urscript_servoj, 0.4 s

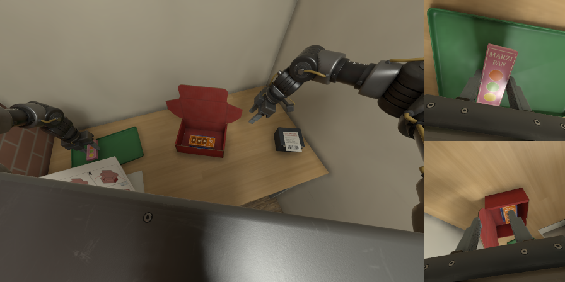R joints 84 24 -100 81 -58 8 59, 581 -107 1009, 0 38 -93, -100 0 0, 50. L joints 68 65 -121 61 -40 13 -57, 394 666 837, 0 0 -100, 46 -89 0, 45. Torso joints 886. Base. Head 8 60. Camera 116 10 1564, 49 7 -87, 14 -99 0
servoj([1.4737, 0.4144, -1.7528, 1.4209, -1.0105, 0.1480, 1.0277]) # right
rq_move(138) # right
servoj([1.1895, 1.1278, -2.1092, 1.0655, -0.6967, 0.2309, -0.9957]) # left
rq_move(152) # left
set_torso([0.886])
set_base([0.000, 0.000, 0.0000])
set_head([0.1359, 1.0527])

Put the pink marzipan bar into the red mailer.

servoj([1.4737, 0.4159, -1.7524, 1.4238, -1.0104, 0.1466, 1.0287]) # right
servoj([1.2242, 1.1520, -2.1075, 1.1007, -0.7290, 0.2175, -1.0043]) # left
rq_move(157) # left
